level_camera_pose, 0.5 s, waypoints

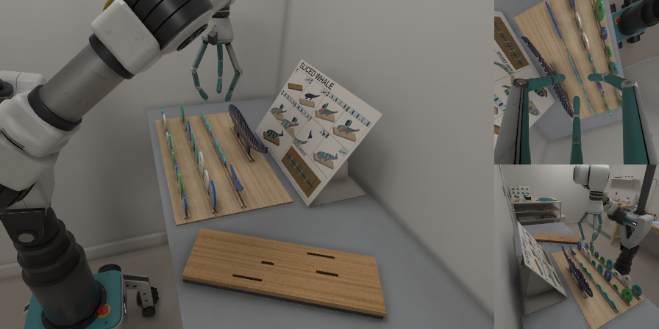R -65 354 824, -1 100 0, -84 0 55, 55, tips 0 -34 200, 29 17 200, -29 17 200. Base. Camera 1429, 3 59 81, 100 -5 0
R484589456499600500416500555055t500500500i500500500m500500500 B500500500

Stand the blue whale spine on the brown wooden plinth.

R494597468499600500400499496055
